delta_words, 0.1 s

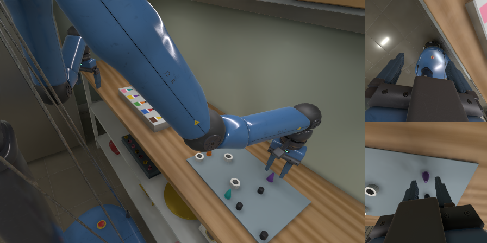R 369 492 453, 0 100 0, 79 0 -61, 39. L -418 439 882, 0 100 4, 98 1 -19, 94. Base. Camera 555, 6 57 82, 100 -10 0

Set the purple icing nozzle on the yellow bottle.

R down 2 away 1 tipaway 0 L right 0 B500500500
